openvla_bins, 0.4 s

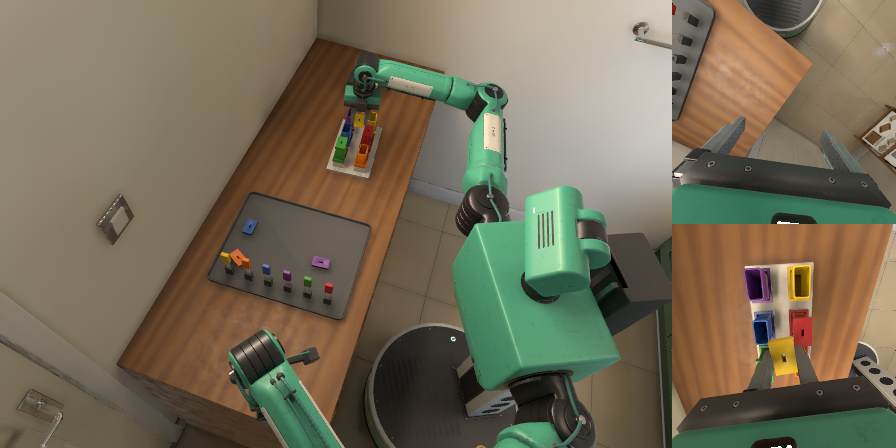R 77 -341 1508, -6 55 84, 99 13 -1, 31. L -140 332 921, -6 55 84, 11 84 -54, 110. Base. Camera 2052, 6 -55 -84

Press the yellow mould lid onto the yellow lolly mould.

164 85 160 126 140 145 49 128 128 128 128 128 128 255 128 128 128
